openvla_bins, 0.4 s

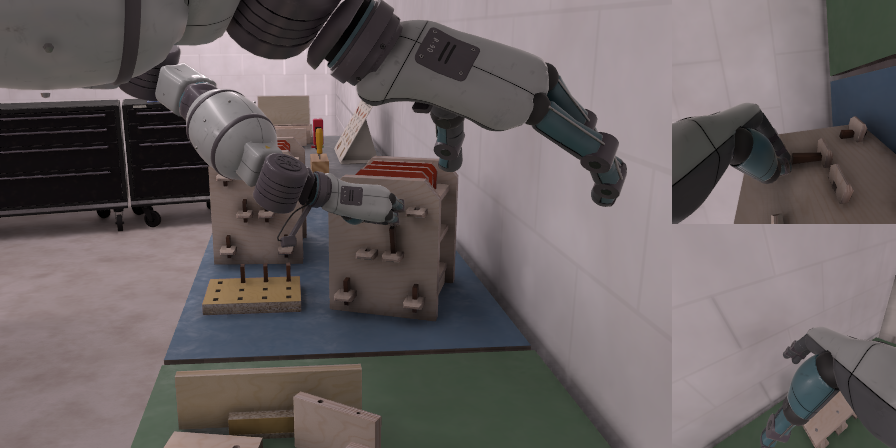R 160 -51 592, 45 55 71, 77 16 -61, 119, tips 21 -14 152, 34 129 154, 9 130 155. L 102 -10 1352, 44 21 87, -90 5 44, 0, tips 21 -50 153, 25 -66 155, 9 -55 85. Base. Camera 565, -1 -96 -26

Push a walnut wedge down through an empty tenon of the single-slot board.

128 128 128 128 128 128 255 128 128 128 128 128 128 128 128 128 127 136 133 128 126 128 0 128 129 128 128 127 128 128 128 128 128 128 128
